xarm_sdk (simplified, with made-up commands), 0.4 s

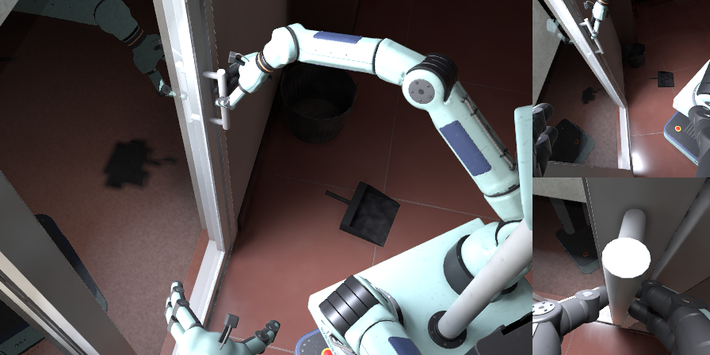R 768 227 1076, 34 56 -76, 86 -51 0, 15, tips 0 -23 177, 15 10 178, -15 19 178. L 114 486 1317, 66 -34 -67, -62 -75 -23, 152, tips 0 92 177, 15 -91 178, -15 -91 178. Camera -208 554 2275, 48 -23 -85, -43 -90 0
right.set_servo_cartesian([767.6, 227.2, 1076.2, 179.8, -40.9, 59.2])
right.set_gripper_position(83)
right.move_thumb(0.0, -22.6, 176.6)
right.move_index(15.2, 10.2, 178.2)
right.move_middle(-15.2, 19.2, 178.0)
left.set_servo_cartesian([114.0, 486.0, 1317.1, -161.3, -45.0, -53.2])
left.set_gripper_position(850)
left.move_thumb(0.0, 92.0, 176.6)
left.move_index(15.2, -90.6, 178.0)
left.move_middle(-15.2, -90.6, 178.0)

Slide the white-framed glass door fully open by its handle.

right.set_servo_cartesian([767.4, 227.3, 1076.2, 179.8, -40.9, 59.1])
right.set_gripper_position(0)
right.move_thumb(0.0, 8.8, 161.2)
right.move_index(15.2, -12.8, 166.5)
right.move_middle(-15.2, -5.4, 167.8)
left.set_servo_cartesian([113.9, 486.0, 1317.2, -161.2, -45.0, -53.2])
